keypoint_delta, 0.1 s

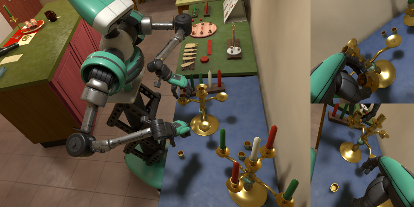R -67 815 575, 0 100 0, 66 0 76, 70, tips 15 4 125, 24 89 125, 6 89 125, -10 40 66, -21 39 59. L -30 772 796, -1 100 1, -99 -1 13, 36, tips 16 -21 125, 24 -72 126, 6 -72 126, -10 -40 66, -21 -39 60. Base. Camera 1022, -15 70 70, 98 22 0

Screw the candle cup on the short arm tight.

R500500500t500500500i500500500m500500500r500500500l499500499 L499499499498501498508500510t500501500i500499500m500500500r500500500l500500500
